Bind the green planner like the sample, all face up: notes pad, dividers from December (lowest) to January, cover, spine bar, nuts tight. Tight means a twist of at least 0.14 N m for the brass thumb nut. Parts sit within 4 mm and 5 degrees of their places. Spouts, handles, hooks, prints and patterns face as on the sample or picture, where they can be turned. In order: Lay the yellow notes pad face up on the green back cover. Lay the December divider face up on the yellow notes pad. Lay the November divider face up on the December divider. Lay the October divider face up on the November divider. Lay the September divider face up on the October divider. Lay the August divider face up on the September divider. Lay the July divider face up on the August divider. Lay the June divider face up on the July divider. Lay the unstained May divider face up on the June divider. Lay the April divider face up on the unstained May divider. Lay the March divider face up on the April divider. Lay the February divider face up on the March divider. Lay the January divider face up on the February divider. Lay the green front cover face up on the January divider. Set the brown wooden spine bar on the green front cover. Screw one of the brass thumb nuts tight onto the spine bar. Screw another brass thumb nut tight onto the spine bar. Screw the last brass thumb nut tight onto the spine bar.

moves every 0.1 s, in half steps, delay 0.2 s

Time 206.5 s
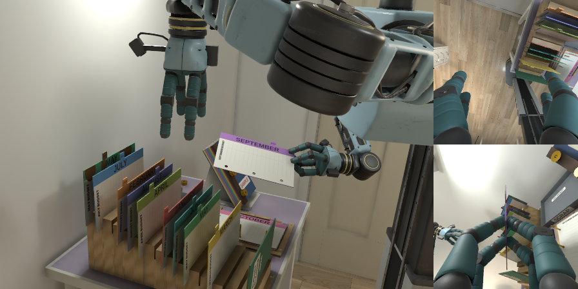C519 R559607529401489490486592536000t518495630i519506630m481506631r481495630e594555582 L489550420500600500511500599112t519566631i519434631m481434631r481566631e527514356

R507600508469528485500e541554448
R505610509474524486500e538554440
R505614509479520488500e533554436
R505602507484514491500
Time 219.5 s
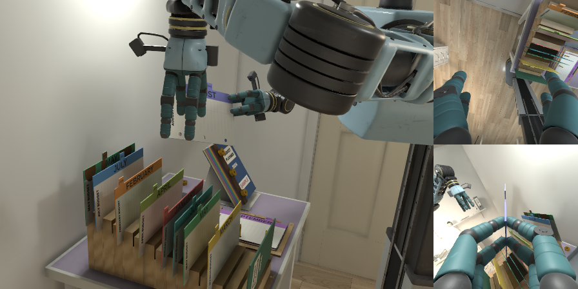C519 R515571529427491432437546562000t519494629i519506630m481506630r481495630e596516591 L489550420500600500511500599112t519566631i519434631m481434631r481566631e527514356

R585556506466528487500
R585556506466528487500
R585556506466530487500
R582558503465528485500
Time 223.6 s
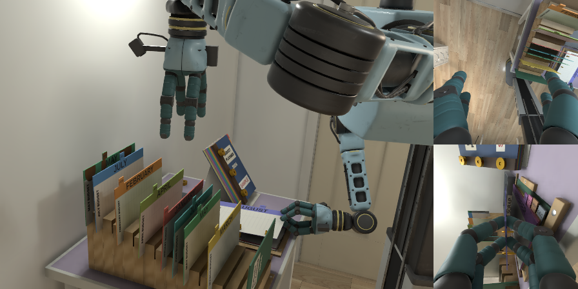C519 R558653527402508516509600503000t519494630i519506630m481506630r481495630e602581553 L489550420500600500511500599112t519566631i519434631m481434631r481566631e527514356

R502502499491500475500e492478539
R502500499
hold
hold
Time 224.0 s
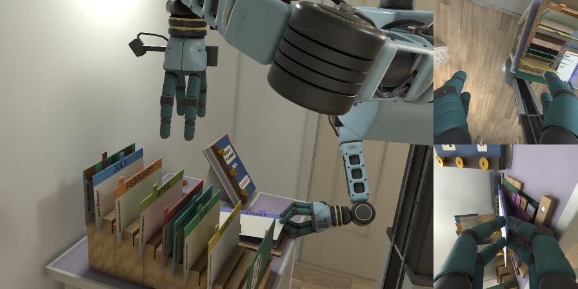C519 R558655528404525515524597495000t519494629i519506630m481506630r481495630e602577560 L489550420500600500511500599112t519566631i519434631m481434631r481566631e527514356

hold
Rt500509496i500483491m500482490r500517490
Rt500501500i500501500m500500499r500501500
Rt500498500i500502500m500502500r500498500
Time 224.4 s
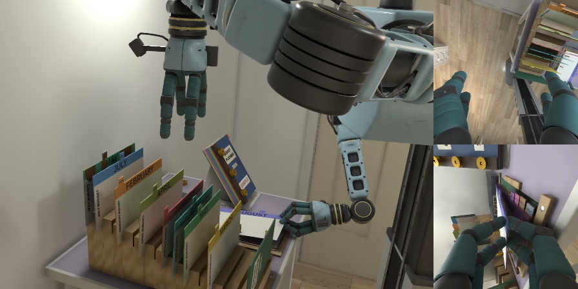C519 R558655527405527515527596494000t519494629i519506630m481506630r481495630e601577561 L489550420500600500511500599112t519566631i519434631m481434631r481566631e527514356

Rt500496500i500503500m500504500r500496500
Rt500495500i500503499m500503500r500496500
hold
Rt500499500r500498500
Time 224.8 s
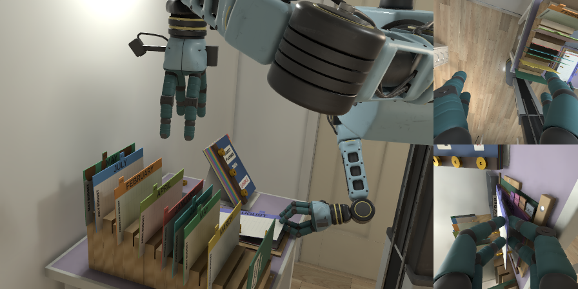C519 R558655527405527515527596494002t519491630i519510631m481510631r481492630e601577561 L489550420500600500511500599112t519566631i519434631m481434631r481566631e527514356

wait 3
R504498499
R508498497
R515498495
R525498491
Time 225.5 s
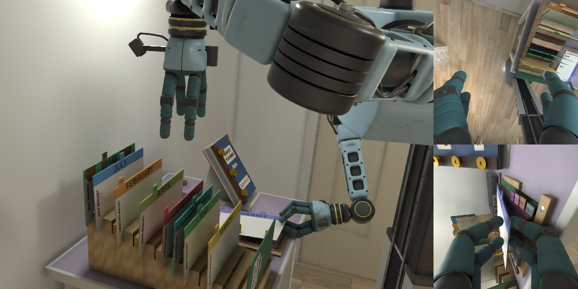C519 R558655527405527515527596494007t519489630i519512630m481512631r481489630e601577561 L489550420500600500511500599112t519566631i519434631m481434631r481566631e527514356

R534494488
R539486484503498501500
R537470485508494504500
R527446486513488508500t500499500m500501500r500498500
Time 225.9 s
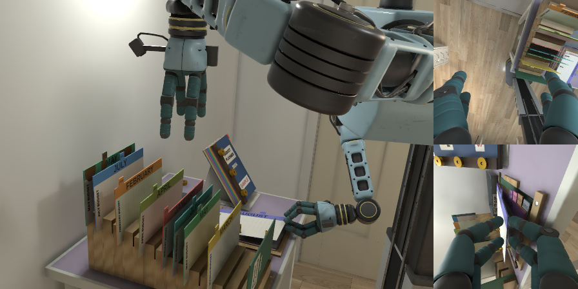C519 R562654526405527515527596494007t519489630i519512630m481512631r481489630e602577560 L489550420500600500511500599112t519566631i519434631m481434631r481566631e527514356

R511422490519482512500t500498501i500501501m500502500
R494400496524476515500t500497501i500502501r500497501e488460557
R475388500527472518500
R457384504528470520500m500501500
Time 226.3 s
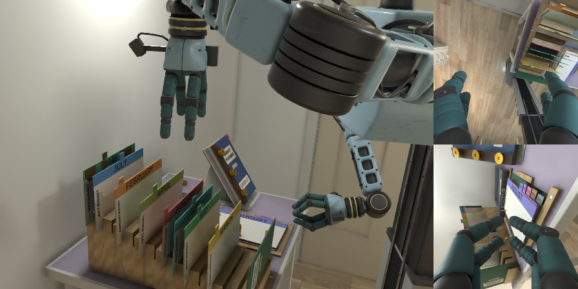C519 R566644523403522510523597504009t519488630i519513630m481513631r481488630e605574563 L489550420500600500511500599112t519566631i519434631m481434631r481566631e527514356

R443384507529470522500t500499500
R435384508529470522500i500501500r500499500
R431384509529470522500
R429384508529470522500
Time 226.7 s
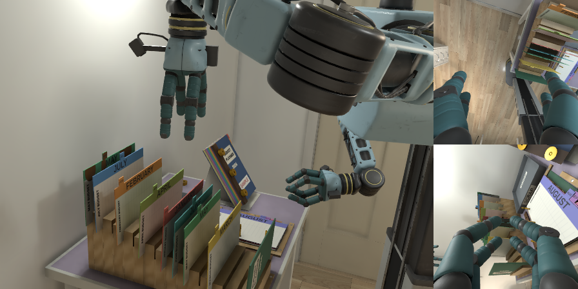C519 R559625524401512496511597523012t519486631i519514631m481514631r481486631e601564575 L489550420500600500511500599112t519566631i519434631m481434631r481566631e527514356

R429384508529470522500
R429384508529470522500
R427384510531470521500
R427386509531470521500
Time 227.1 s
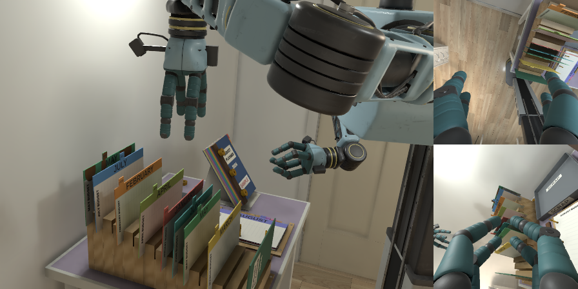C519 R546605525402504480495592540013t519486631i519514631m481514631r481486631e596548585 L489550420500600500511500599112t519566631i519434631m481434631r481566631e527514356

R429384508529472522500
R429384508529472522500
R429388508529472522500
R429394508528470520500
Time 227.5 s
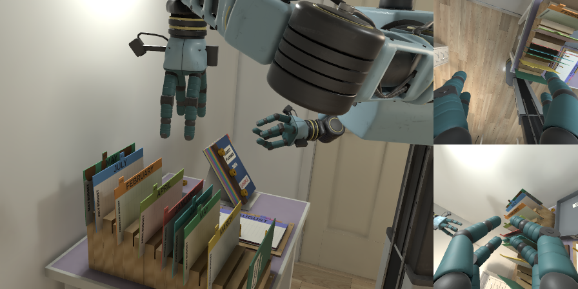C519 R533585526407497464477582553013t519486631i519515631m481514631r481486631e594528591 L489550420500600500511500599112t519566631i519434631m481434631r481566631e527514356

R425410505530470519500
R423434504530472519500
R417464499530472519500
R410492497530470519500
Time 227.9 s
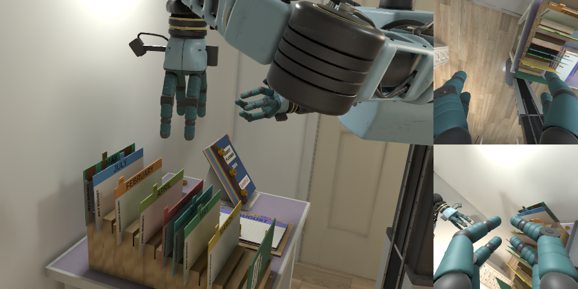C519 R520568527416495447458568560013t519486631i519515631m481514631r481486631e596510590 L489550420500600500511500599112t519566631i519434631m481434631r481566631e527514356

R406512497530470519500
R403522496531470521500
R403526496531472521500
R403526494530472519500
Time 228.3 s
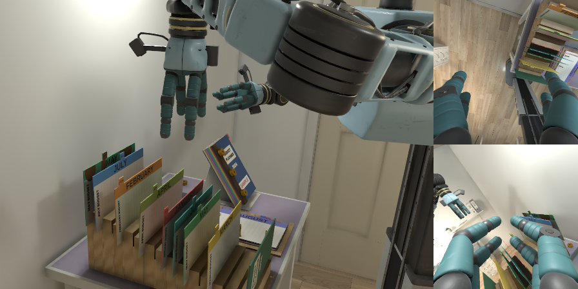C519 R505566526428497431440551561013t519486631i519515631m481514631r481486631e594513591 L489550420500600500511500599112t519566631i519434631m481434631r481566631e527514356

R401528494532474519500
R401528494532474519500e426592481
R400528492532472519500
R401528490534472518500
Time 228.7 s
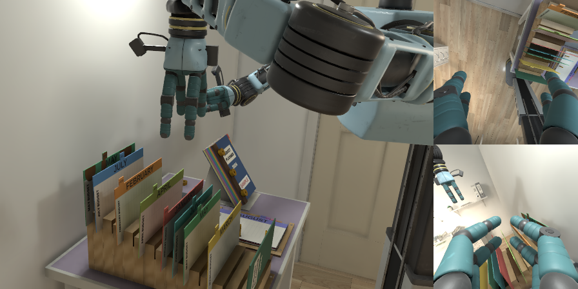C519 R489571525441502419424532557013t519486631i519515631m481514631r481486631e586531591 L489550420500600500511500599112t519566631i519434631m481434631r481566631e527514356

R403530489533472516500
R408530490531472517500
R420534490529476515500
R437542488524480513500
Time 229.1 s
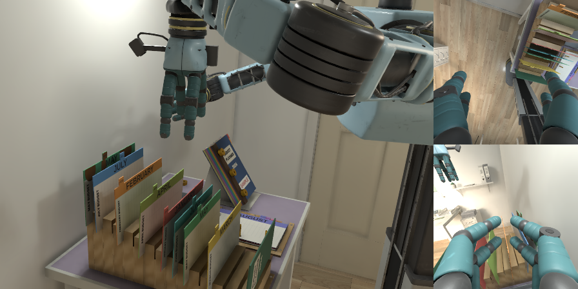C519 R472576523455512411412513546013t519486631i519515631m481514631r481486631e570543586 L489550420500600500511500599112t519566631i519434631m481434631r481566631e527514356

R456554488516488509500
R475566490
R490572489505498502500
R496572489
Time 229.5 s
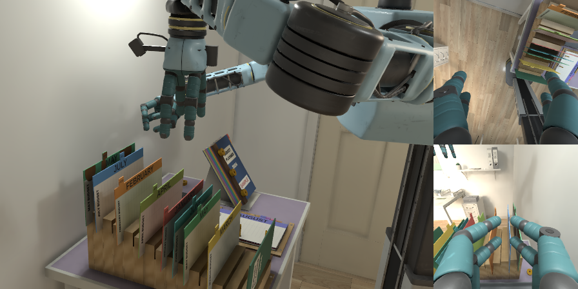C519 R461585522465520409407501536013t519486631i519515631m481514631r481486631e554548577 L489550420500600500511500599112t519566631i519434631m481434631r481566631e527514356

R498564488
R497552484
R496542482
R495536480
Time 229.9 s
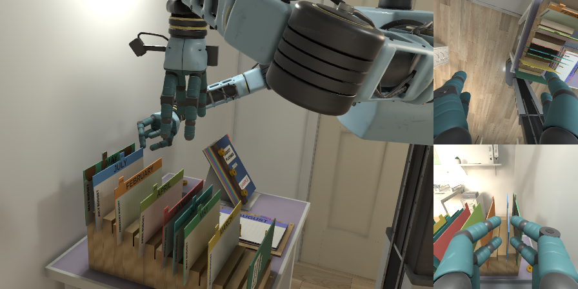C519 R459597520465521409407500536013t519486631i519515631m481514631r481486631e549554570 L489550420500600500511500599112t519566631i519434631m481434631r481566631e527514356

R497532480
R498528482
R499522485
R499516490
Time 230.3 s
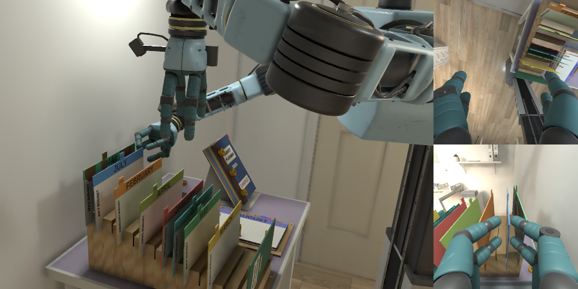C519 R458603517465521409407500536013t519486631i519515631m481514631r481486631e546557565 L489550420500600500511500599112t519566631i519434631m481434631r481566631e527514356

hold
hold
R502500499
hold
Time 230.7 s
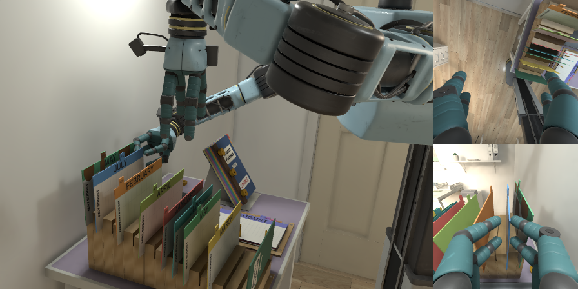C519 R457606515465521409407500536012t519486631i519514631m481514631r481486631e545558562 L489550420500600500511500599112t519566631i519434631m481434631r481566631e527514356

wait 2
Rt500504500i500496500m500495500r500505500
hold
Rt500504500i500496500m500495500r500505500
Rt500504500i500496500m500495500r500505500
Rt500504500i500496500m500495500r500505500
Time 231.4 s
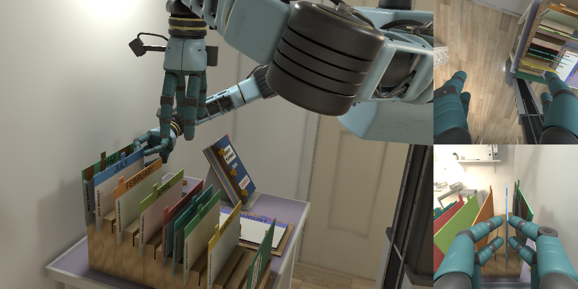C519 R457606515465521409407500536006t519489631i519511631m481511631r481489631e545558562 L489550420500600500511500599112t519566631i519434631m481434631r481566631e527514356

Rt500504500i500496500m500495500r500505500
R504492499t500499500i500496500m500500499r500501499
R504484499t500504498i500493497m500491496r500508496
R504464501t500513493i500480489m500478487r500521488
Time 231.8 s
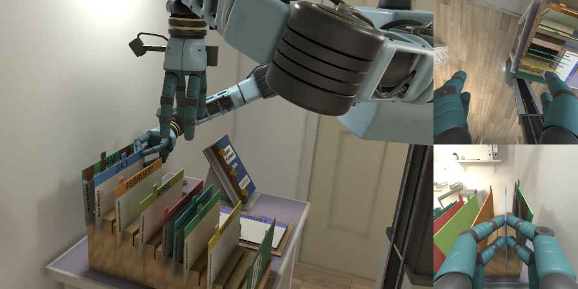C519 R457606515465521409407500536000t519492631i519508631m481508632r481493632e545558562 L489550420500600500511500599112t519566631i519434631m481434631r481566631e527514356

R504440501t500522487i500471479m500468478r500532478
R504414505t500522486i500469477m500467476r500533476
R506392506t500521488i500470479
R508376512r500532477
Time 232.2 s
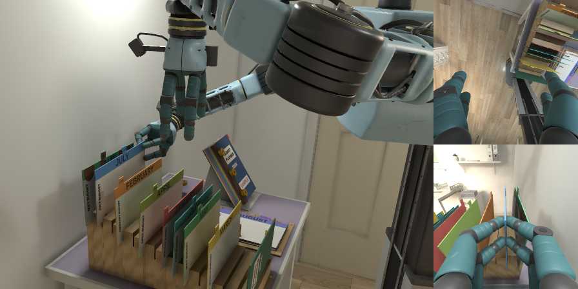C519 R457600515465521409407500536000t519494630i519506630m481506631r481494631e547556566 L489550420500600500511500599112t519566631i519434631m481434631r481566631e527514356

R509368514
R510366518498500501500e516422547
R515370520496500499500e516402545
R527388522492504496500e526406544
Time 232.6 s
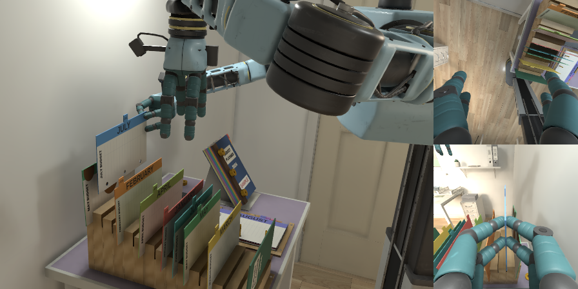C519 R458579517464522409407500536000t519494630i519505630m481506630r481494630e551548575 L489550420500600500511500599112t519566631i519434631m481434631r481566631e527514356

R543412525487510494500e549430542
R562444527480516492500e574460542
R581472531473522490500
R591494532468526488500
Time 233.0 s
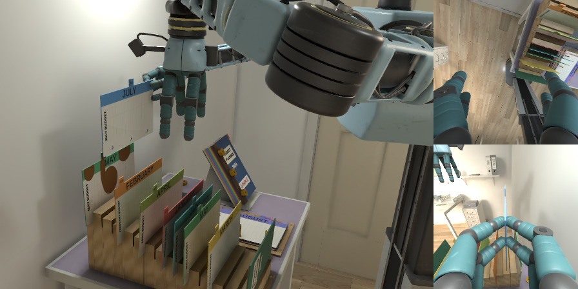C519 R463560521461518410408504540000t519494630i519505630m481506630r481494630e556532583 L489550420500600500511500599112t519566631i519434631m481434631r481566631e527514356

R598502532466528487500
R600508531465528485500
R600508531465528485500
R598514527465528485500
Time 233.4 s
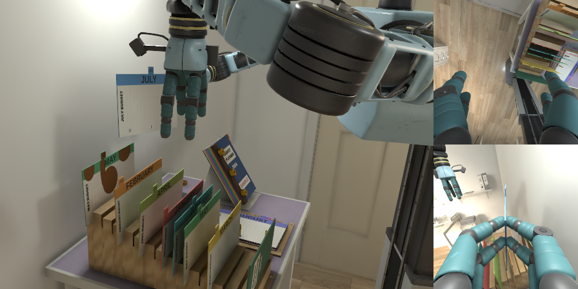C519 R478558527448506415417519552000t519494630i519505630m481506630r481494630e574529590 L489550420500600500511500599112t519566631i519434631m481434631r481566631e527514356

R599522523466528487500
R600536518466528487500
R601548511466528487500
R600556508466528487500
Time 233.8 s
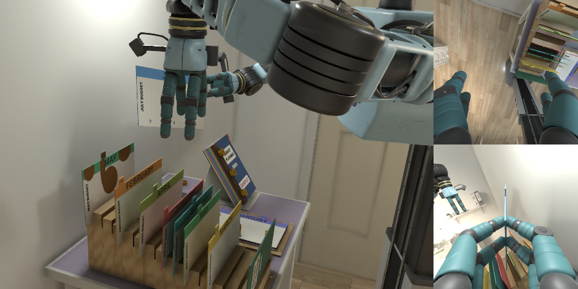C519 R494561532434495425429538560000t519494630i519505630m481506630r481494630e591523592 L489550420500600500511500599112t519566631i519434631m481434631r481566631e527514356

R601562505466528487500
R601566503466530487500
R602568502465530485500
R602568501465530485500
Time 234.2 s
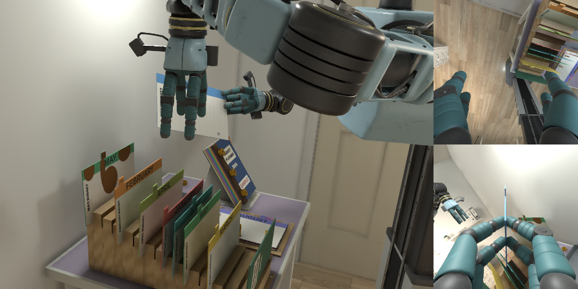C519 R511570534421487440444556562000t519494630i519505630m481506630r481494630e598519591 L489550420500600500511500599112t519566631i519434631m481434631r481566631e527514356

R602568501465528485500
R599568497466528487500
R595572494468528486500t500520488i500470478m500468477
R592576489468528486500
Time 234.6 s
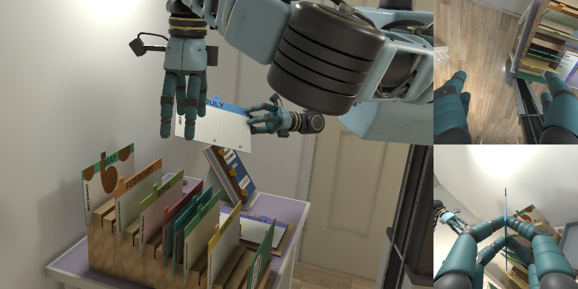C519 R528582535410485459462573557000t519494630i519505630m481506630r481494630e597523591 L489550420500600500511500599112t519566631i519434631m481434631r481566631e527514356

R585582483466528487500
R581584478466530487500e476618468
R578586475466530487500e496618457
R576588476466530487500e518610449
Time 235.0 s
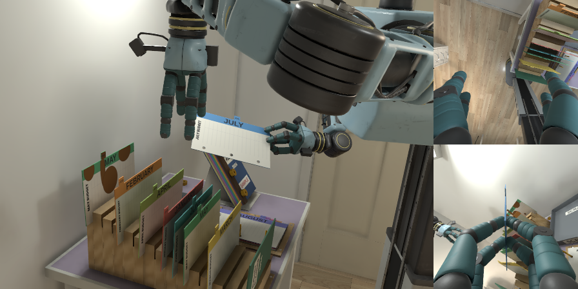C519 R543595535403487478478586546000t519494630i519505630m481506630r481494630e591537590 L489550420500600500511500599112t519566631i519434631m481434631r481566631e527514356

R571592478466528487500e535598443
R560598483468528486500e550586438
R545608491468528486500e558574435
R531614498471526485500e559566433
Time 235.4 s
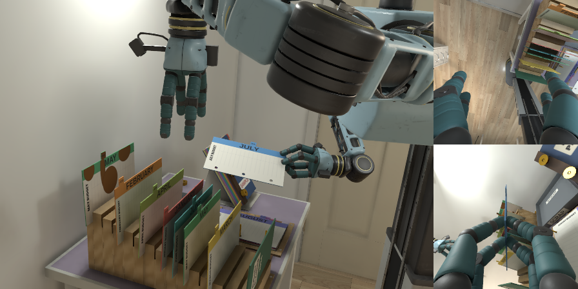C519 R555611531400492497492595530000t519494630i519505630m481506630r481494630e592556582 L489550420500600500511500599112t519566631i519434631m481434631r481566631e527514356

R518618502475522488500e548558432
R510610505482516489500
R506594504489512491500
R503570503494506494500
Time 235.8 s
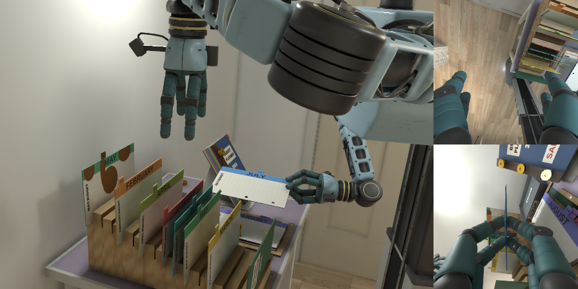C519 R560631532401500512501599515000t519494630i519505630m481506630r481494630e601569570 L489550420500600500511500599112t519566631i519434631m481434631r481566631e527514356

R503548501
R502528499
hold
hold
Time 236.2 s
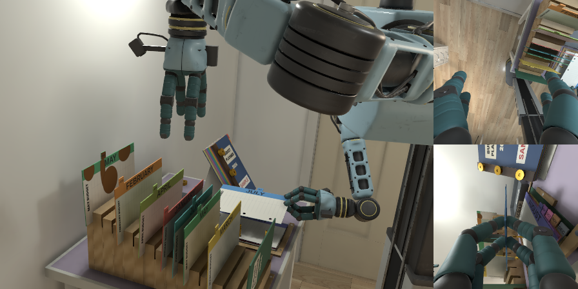C519 R561643532401503516504599511000t519494630i519505630m481506630r481494630e603576561 L489550420500600500511500599112t519566631i519434631m481434631r481566631e527514356

hold
hold
R501500496500502500500
R499500490
R493502481
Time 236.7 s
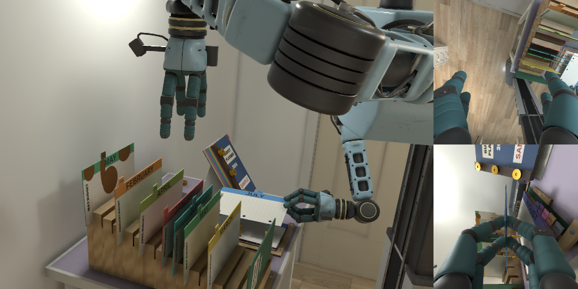C519 R561644532401503516505599510000t519494630i519505630m481506630r481494630e603576560 L489550420500600500511500599112t519566631i519434631m481434631r481566631e527514356

R491504475500502500500
R490508476
R493510481
R496512489
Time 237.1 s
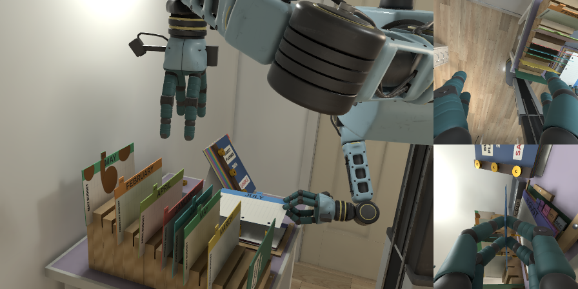C519 R559644529402504517505599510000t519494630i519505630m481506630r481494630e603577559 L489550420500600500511500599112t519566631i519434631m481434631r481566631e527514356

R501512496
R502512499
R502514499
R503514501
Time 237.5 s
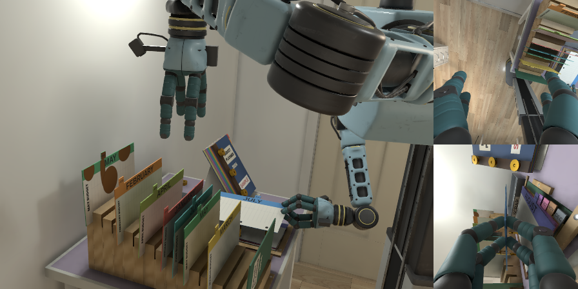C519 R558646527402504517506599511000t519494630i519505630m481506630r481494630e603579556 L489550420500600500511500599112t519566631i519434631m481434631r481566631e527514356

R503516501497502499500
R502520499493502498500
R502524499487502498500
R503524501483500493500
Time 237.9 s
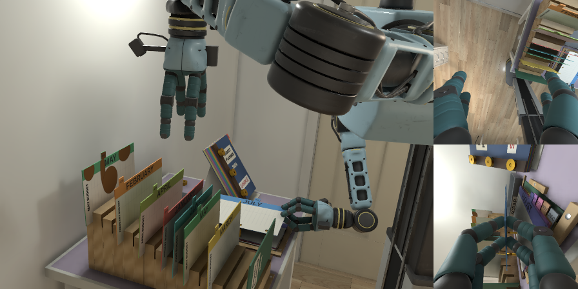C519 R558649527402504517506599510000t519494630i519505630m481506630r481494630e603580554 L489550420500600500511500599112t519566631i519434631m481434631r481566631e527514356

R503522501483500489500
R501514502484502478500
R501508502486502471500e495478546
R501502502490500472500
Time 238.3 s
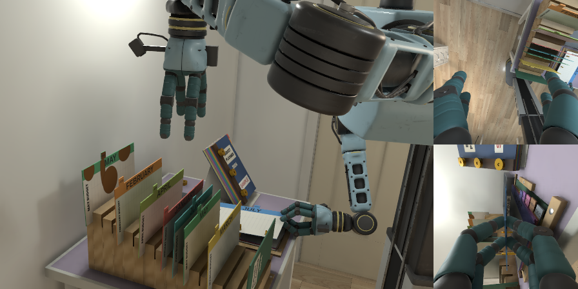C519 R558653527402509518509600502000t519494630i519505630m481506630r481494630e603581552 L489550420500600500511500599112t519566631i519434631m481434631r481566631e527514356

R503500501492500477500
Rt500519489i500469477
R502500499
R502500499499498498500
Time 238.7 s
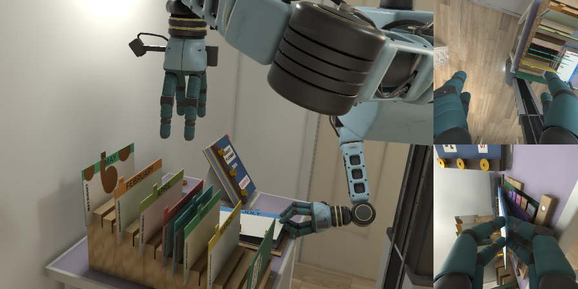C519 R558655527405525517524597495000t519494629i519506630m481506631r481494630e602577559 L489550420500600500511500599112t519566631i519434631m481434631r481566631e527514356

hold
hold
Rt500515492i500475484m500474484r500525484
Rt500505498i500491496m500491496r500509496
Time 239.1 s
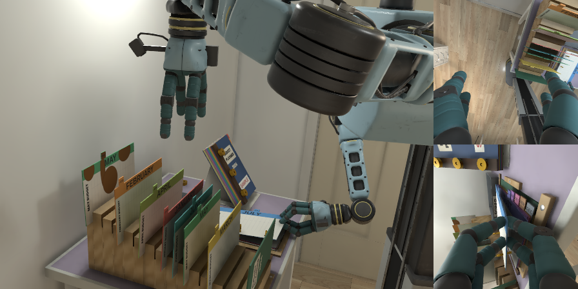C519 R558655527405527517527596494000t519494629i519506630m481506631r481495630e602577561 L489550420500600500511500599112t519566631i519434631m481434631r481566631e527514356

Rt500499500i500501500m500501500r500499500
Rt500497500i500503500m500503500r500497500
Rt500495500i500504500m500504500r500495500
Rt500493500i500506499m500506499r500493500
Rt500495501i500505500
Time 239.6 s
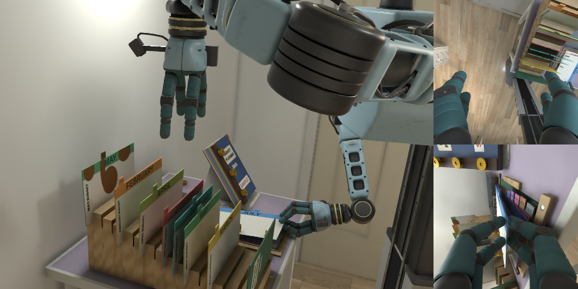C519 R558655527405528516527596494001t519492630i519509631m481509631r481492631e602577561 L489550420500600500511500599112t519566631i519434631m481434631r481566631e527514356

Rm500503500
Rt500499501i500504501
Ri500504501
R502500499i500505501
R506500498
